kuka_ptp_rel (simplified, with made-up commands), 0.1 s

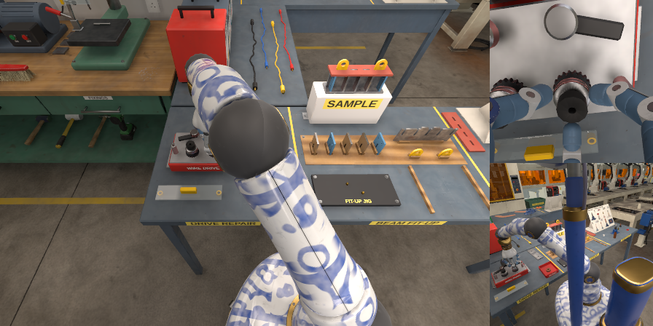R joints -57 40 -28 78 19 66 144, 482 343 956, 2 1 -100, -47 -89 -1, 38, tips 0 -27 146, 23 13 147, -23 14 146. Torso joints 507. Base. Camera 13 164 1522, 58 10 -81, 17 -99 0

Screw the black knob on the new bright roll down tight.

PTP_REL {A1 1.69, A2 -0.29, A3 2.67, A4 -0.15, A5 -1.78, A6 -0.16, A7 -10.61}
GRIP(38.1)
